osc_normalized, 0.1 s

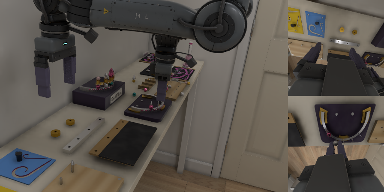R 231 -29 891, 0 0 -100, 17 -99 0, 14. L 426 269 991, 0 0 -100, 0 -100 0, 94. Base. Camera 29 817 1247, 27 -88 -38, -94 -33 8

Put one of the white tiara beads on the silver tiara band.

[0.001, 0.000, -0.013, 0.000, 0.000, 0.000, 1.00, 0.000, 0.000, 0.000, 0.000, 0.000, 0.000, -1.00, 0.000, 0.000, 0.000]
